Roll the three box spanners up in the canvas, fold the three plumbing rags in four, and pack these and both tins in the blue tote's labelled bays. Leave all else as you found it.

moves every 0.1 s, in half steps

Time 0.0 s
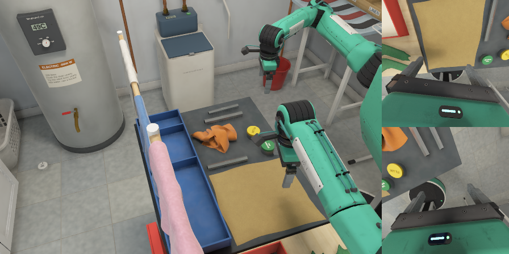C545 R569700503500600500499500600110e633658570 L560688384500600499498501600110e585646296

R502498499 L502498499
B502497505
B508489519
B516479537
B522471552
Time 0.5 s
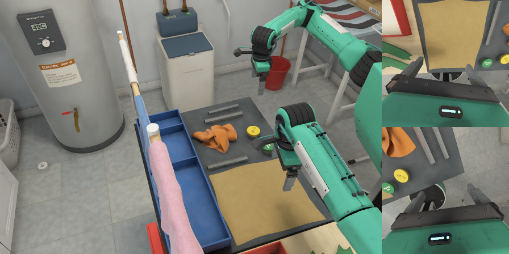C545 R562699501499600500493500600110e620658571 L559688381500600499492501600110e588646295

B526467560
B527466562
B525469557
B519475546
B512484530
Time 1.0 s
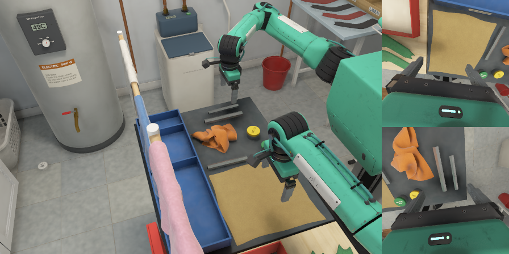C545 R530700489500600500472500596110e575658571 L553688372501600499471501596110e600646294

hold
hold
hold
hold
hold
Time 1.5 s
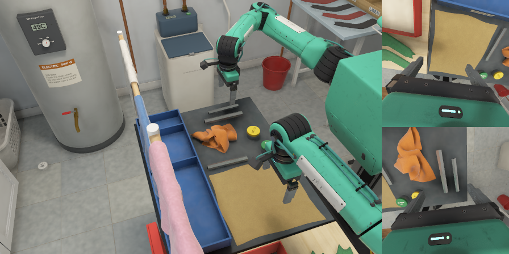C545 R529700488500600500471500596110e571658570 L553688371501600499470501595110e602646293

hold
hold
hold
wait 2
R503498497
R505500493497502500500
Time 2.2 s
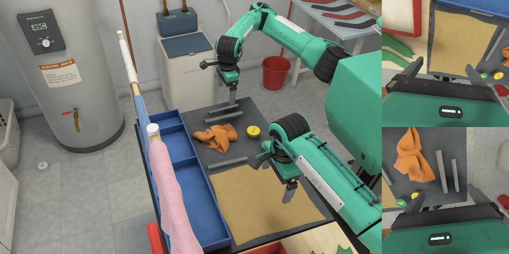C545 R529700488500600500471500596110e571658570 L553688371501600499470501595110e602646294

R507500484492506496500
R511502476488510494500
R514502466482516494500
R519502457477520490500
R521500447473524486500
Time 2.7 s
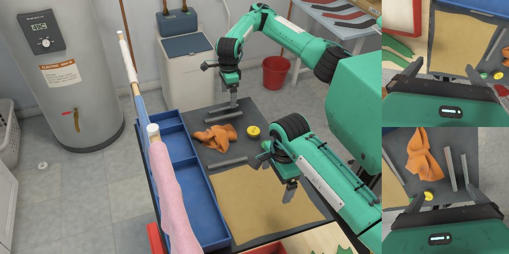C545 R532701481505599486482514597110e571659570 L553688371501600499470501595110e602646294

R523498440469528481500
R526492433466534476500e501504502
R526484427462540472500e503500500
R525474423460546466500
R520464420458550457500
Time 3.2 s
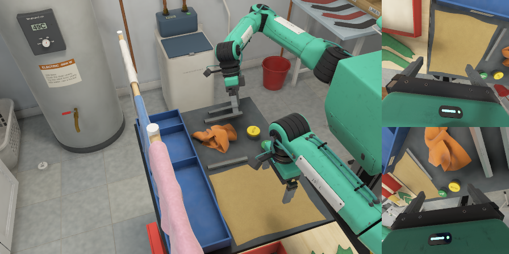C545 R538698463517587453521544587110e572661571 L553688371501600499470501595110e602646294

R514456419455554451500
R507446423455558444500
R498436427454562434500
R483430434455564426500
R466428445455566418500
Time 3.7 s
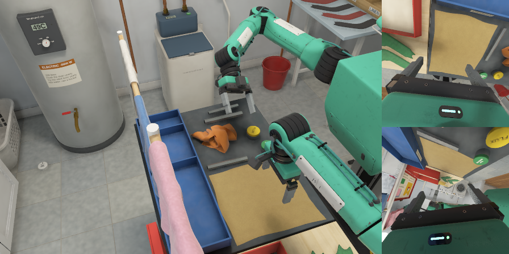C545 R538684443518549414583539539110e572664572 L553688371501600499470501595110e602646294

R447428460454568411500
R433434477453568404500
R417444493452568400500
R405462510451568395500
R395482529451568391500
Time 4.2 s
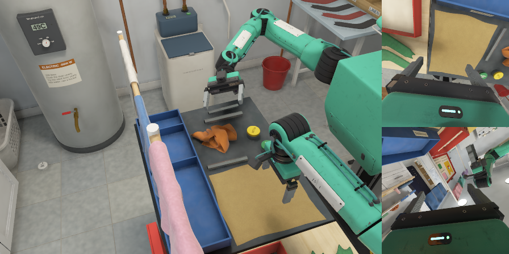C545 R519668438482507402588456480110e574666573 L553688371501600499470501595110e602646294

R393502545448568391500
R394522560446568392500
R401544572447570393500
R413560577447572396500
R433568580448572398500
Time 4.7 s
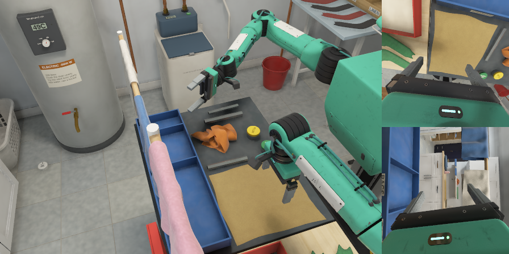C545 R491676454431510428494401492110e576669574 L553688371501600499470501595110e602646294

R455574578451572404500
R475574571456570410500e487490493 Le498500501
R498570561462566418500e484486490
R517562550468560423500e484488490
R535556541475556428500e482490487
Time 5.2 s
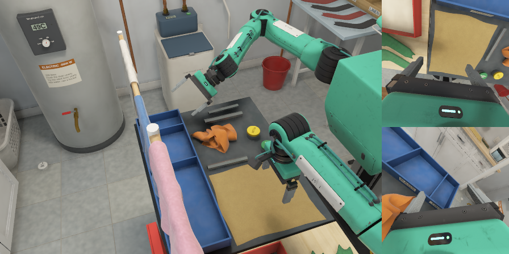C545 R485695472423552464437441550110e574667573 L553688371501600499470501595110e602646294

R549548532480554431500e480490488
R560540526487550436500e480486485
R567534523492544439500
R573524521495540443500
R575514517499536447500
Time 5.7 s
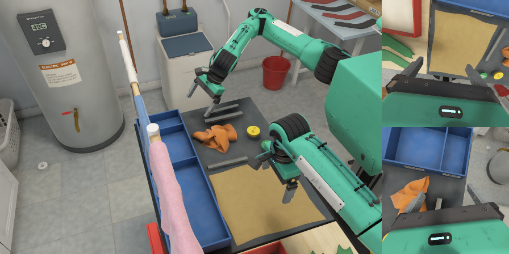C545 R501707480453587484445485582110e570664570 L553688371501600499470501595110e602646294

R574506515501532453500
R570500513505528458500
R566496511505524462500e488486492
R559492509506520467500e489486493
R550490508506516472500e490488490
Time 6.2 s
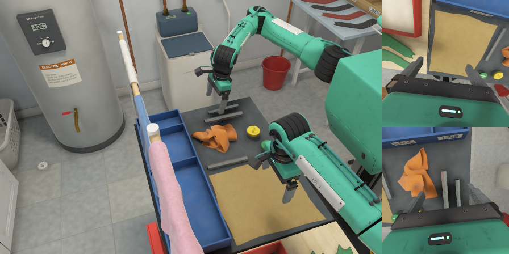C545 R518707483485599495465500594110e568662569 L553688371501600499470501595110e602645294

R542492507507512477500
R533490506506508482500
R524490504506506488500
R517492502502504493500
hold
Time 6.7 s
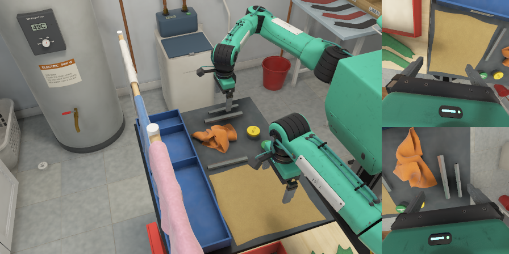C545 R526706485500600500473500596110e567661568 L553688371501600499470501595110e602646294

hold
hold
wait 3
R503496497
hold
hold
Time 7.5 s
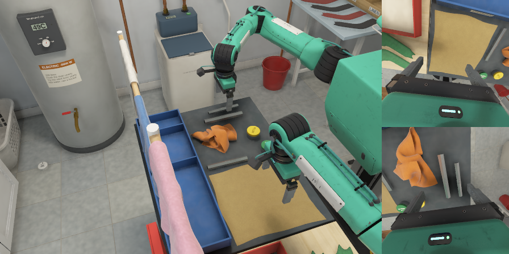C545 R526705485500600500473500596110e567661568 L553688371501600499470501595110e602646294

R503500500500500500496 L498502510500500500496
R503504500500500500486 L490506523500500500486
R503510500 L480514545500502500500
R502512499500500500490 L471522562500502500490
R502514499 L465524572
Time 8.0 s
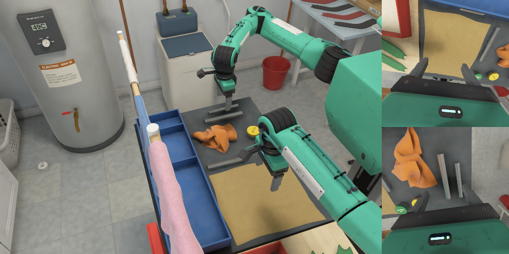C545 R526708485500600500473500596086e567661568 L548692382501600499471501596086e594646300

R503516500500500500490 L464524573501502502490
R504514499 L465522572
R504514499501500502489 L467524570501502502490
R502514499 L466524569e456506564
R502514499500500500490 L467524570501502502490e459506567
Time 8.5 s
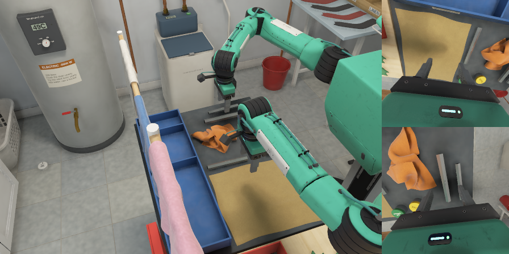C545 R526712485500600500473500596065e568662568 L539698399501600499472501596066e580649317

R503512500 L465522572e460510568
R504512499500500500490 L466524569501502502488e463514569
R503514497 L467528568
R503516497502500499496 L470534565501502502493
R502522499 L473546555
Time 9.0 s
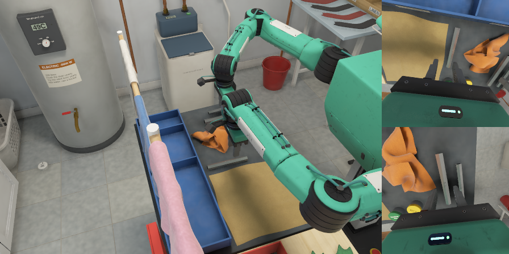C545 R526717485501600501473500596041e567664568 L528707419500600500474500597037e571652335

R503530500500500500496 L478562543501502502495
R503534500 L489574524
R502534499 L498574510e493536511
R503524497 L502558499
R504514499 L503536497
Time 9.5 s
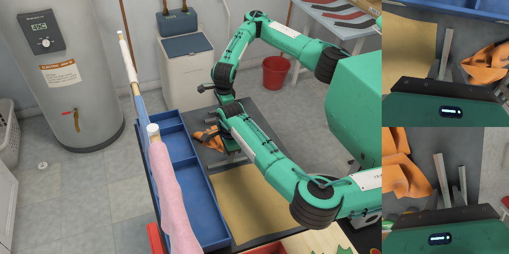C545 R526725485501600500473500596037e567666568 L526725424500600500475500597032e568661342

R503506500 L502516499
hold
hold
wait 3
L503496497
L505494496
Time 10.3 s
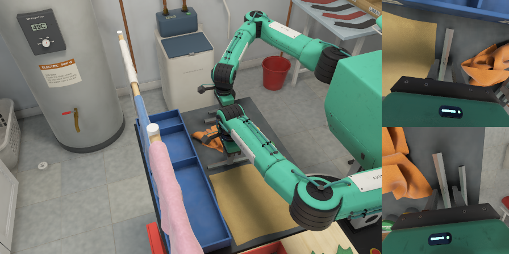C545 R526726485501600500473500596037e567666568 L525726424500600500475500597032e568663342

hold
hold
hold
R502500499 L503502500
R502504499 L503506500
R503508497 L502508499
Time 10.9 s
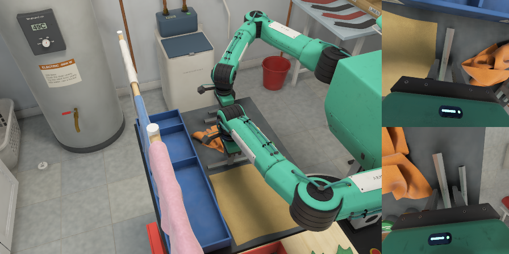C545 R526727485501600500473500596037e567666568 L526726424500600500475500597032e568663341

R503510497 L502508499
R502508499 L502510499
R502508499e496494495 L502510499
R502508499 L502508499
R503508497 L503508497
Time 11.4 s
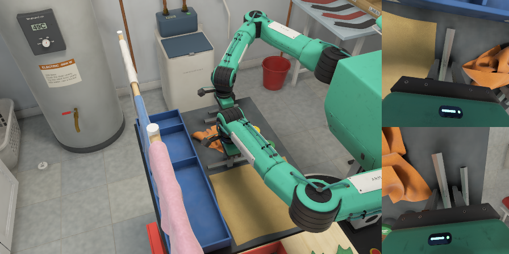C545 R526730485501600500473500596037e567666568 L526729424500600500475500597032e568665341

R504510499 L503510497
R503510500 L502510499
R502508499 L503510500
R502498499 L502494499
L502490499
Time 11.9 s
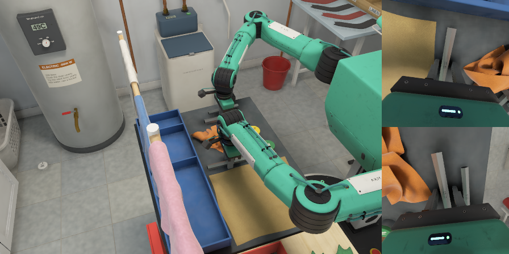C545 R527731485501600500473500596037e567667568 L526731424500600500475500597032e568666342

hold
hold
hold
hold
L502500499
L502502499
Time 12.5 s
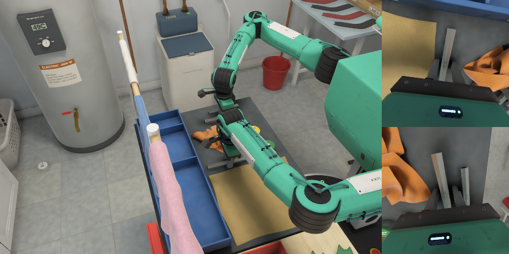C545 R526731485501600500473500596037e567667568 L526731424500600500475500597032e568666341

L502504499
L502504499
L502504499
L500506500
hold
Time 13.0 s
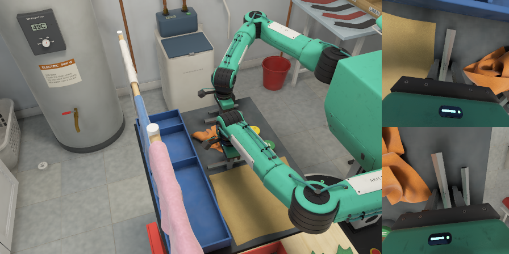C545 R526731485501600500473500596037e567667568 L525732424500600500475500597032e568667342

hold
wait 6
R502496499500500500494 L504498499502498499494
R502496499500500503500 L504496499
R502496499500500503494 L503496497500500500494
R502496499 L502496499500500500494
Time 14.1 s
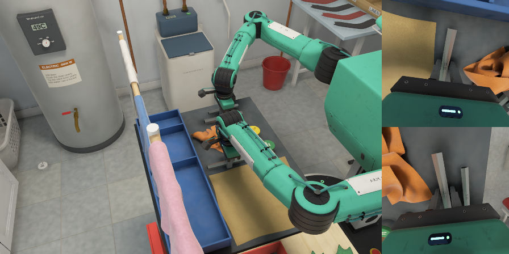C545 R526731485500600500473500596025e567667568 L526732424500600500474500597023e568667342

R502496499500500500494 L502498499500500500494
R502498499 L502500499500500500494
R502498499500500500494
L502500499500500500494
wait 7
R502486499 L503490497
R502470499 L505480496
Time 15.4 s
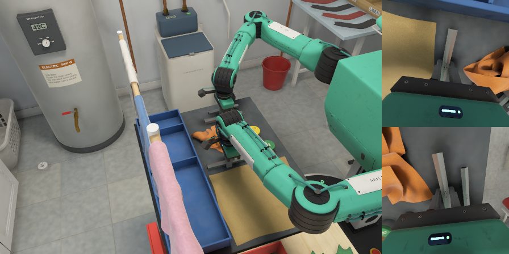C545 R526730485500600500473500596021e567666568 L526732424501600500474500597019e568667342

R503440497 L508460494
R503418495500498500500 L514448492501502502500
R506426488500492500500 L520450486501510502500
R508448481500486500500 L525462480500518500500
R508468478500480500500 L525476477500528500500
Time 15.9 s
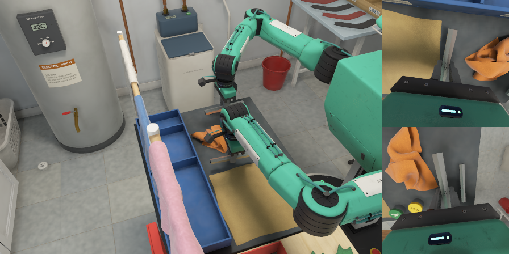C545 R527714483500600500467500595021e566663567 L529721421500600500481500598019e569662337

R508482481500476500500 L528486477500534500500
R508488481500474500500 L530490476500536500500e510496474
R509488480500472500500 L531492475500536500500e511492473
R510490477500472500500e483490485 L533494474498536501500
R511492476500474500500e482488481 L533494474500536500500
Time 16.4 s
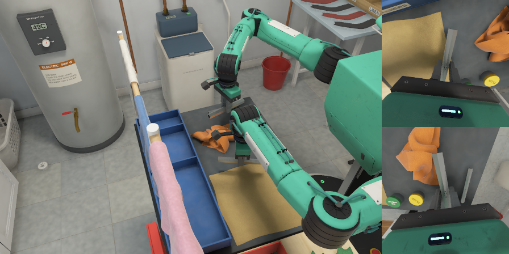C545 R529711478500600500445500584021e562661564 L537719415500600500514500599019e572660329

R510492474500474500500 L533494474500536500500
R510492474500474500500 L533494474500534500500
R508490475500474500500 L533492474500536500500
R510492477500472500500 L533494474500536500500
R511492476500472500500 L533494474500536500500
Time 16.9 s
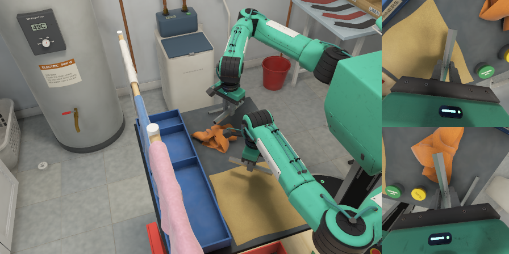C545 R531710471500600500426500568021e558659560 L545718408500600500546500589019e576661321

R511492476500474500500 L533494474500536500500
R510492474500474500500 L533494474500536500500
R510492474500474500500 L533494474500536500500e517494473
R511492476500474500500 L531496475500534500500
R511494476500472500500 L530500476500534500500
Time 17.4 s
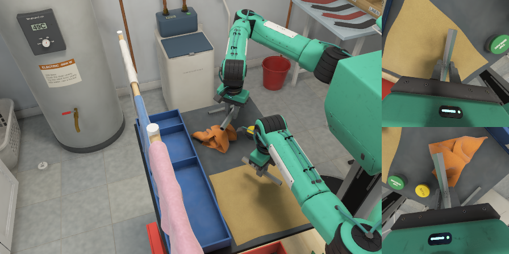C545 R533708465500600500412500548021e554658555 L553717401500600500572499569019e581660313

R511494473500470500500 L530504476500532500500
R510494468500468500500 L528504477500528500500
R512494464498466501500 L525506480498526501500
R512496464498464501500 L523510481498524501500
R512496467500464500500e478494469 L522512482500524500500
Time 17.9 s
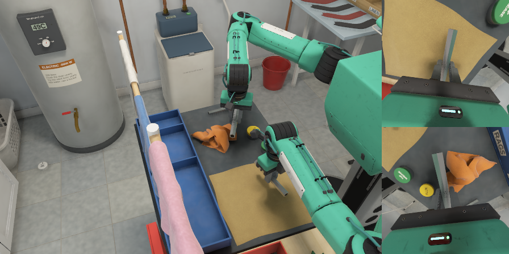C545 R535708457500600500402500518021e548658549 L560719396500600500588500548019e585662307

R512496467500464500500e479488468 L520512484500524500500
R510496468500464500500e479496468 L519512485500524500500
R512496470500464500500e481498469 L516514487500522500500
R514498466500464500500 L512522490500514500500
R514498460498466501500 L511530491
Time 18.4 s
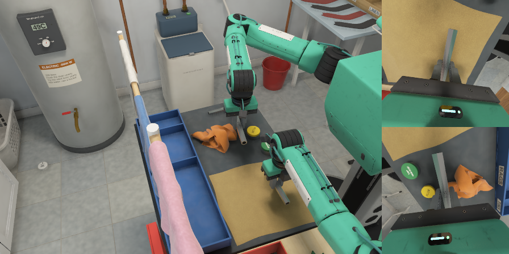C545 R538708448500600500401500485021e543656541 L564724392501600500596499529019e588665304

R512496467498474501500 L508526494
R508496481500484500500 L505518496
L503506500
R503498497500498500500
R503498500
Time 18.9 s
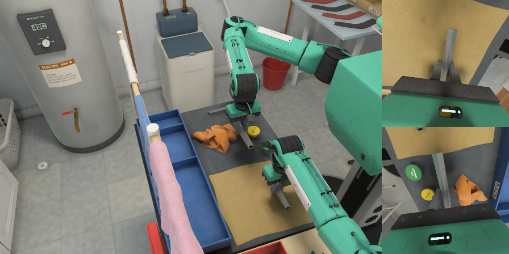C545 R540708443500600500404500471021e540656536 L564729392501600500596499529019e588668303

L503498500501500502500
hold
hold
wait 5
L503500500
L503504500
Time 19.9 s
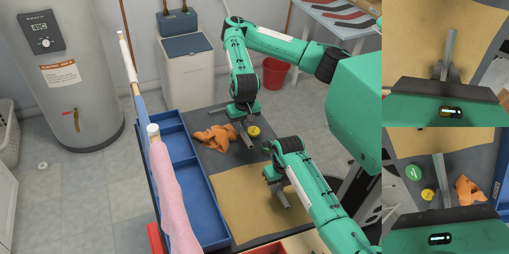C545 R540708444500600500404500471021e540656536 L565729392500600500596500529019e589668303

L503506500
L502508499
L502508499
L503506500
L503506500
